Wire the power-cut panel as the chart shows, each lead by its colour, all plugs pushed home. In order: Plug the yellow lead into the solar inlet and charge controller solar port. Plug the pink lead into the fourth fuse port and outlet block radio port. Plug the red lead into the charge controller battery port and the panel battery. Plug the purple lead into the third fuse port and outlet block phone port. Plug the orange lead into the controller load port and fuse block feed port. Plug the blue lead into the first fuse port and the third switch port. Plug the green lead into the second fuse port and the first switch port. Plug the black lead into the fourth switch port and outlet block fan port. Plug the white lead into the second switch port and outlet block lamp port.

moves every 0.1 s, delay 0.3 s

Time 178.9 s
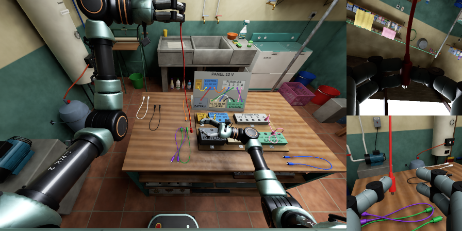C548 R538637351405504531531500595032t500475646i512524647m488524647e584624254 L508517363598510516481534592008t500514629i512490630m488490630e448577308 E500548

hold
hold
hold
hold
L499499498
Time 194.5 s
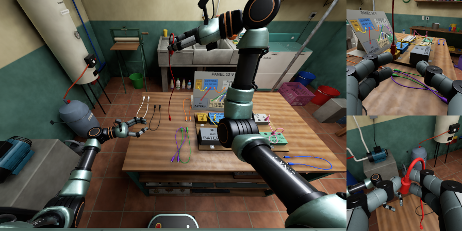C548 R499538359413541529534506594005t500489645i512510646m488513647e550584304 L460636352595504531531500405032t500525646i512477646m488476646e413624255 E500548

hold
L511501506500500503500
L522503514500500507500
L533504521500500510500
L539505526500500512500
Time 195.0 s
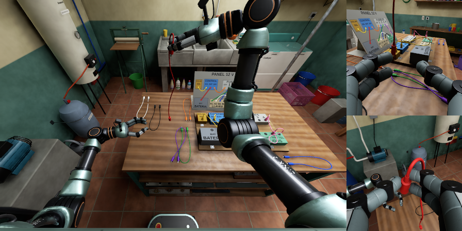C548 R499538359413541529534506594005t500489645i512510646m488513647e550584304 L461636353595505531531501405032t500525646i512477646m488476646e414625256 E500548

L543505527500500512500
L543504525501499510500
L535503516501499507500
L525501509
L513500503
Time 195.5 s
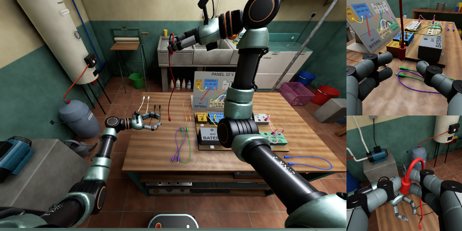C548 R499539359413541529534506594005t500489645i512510646m488513647e550584304 L479640365593521530530506405032t500525646i512477646m488476646e427624266 E500548

hold
hold
hold
L500499499
hold
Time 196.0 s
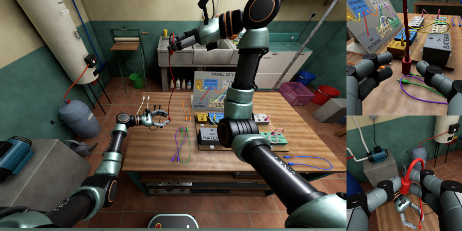C548 R499538359413541529534506594005t500489645i512510646m488513647e550584304 L488641369592525531530508405032t500525646i512477646m488476646e436622271 E500548

hold
hold
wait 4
L507502499499500504500t500498500i500501500m500501500
L512504499498499506500t500494498i500504499m500504499
L510502499498499505500t500495500i500505500m500505500
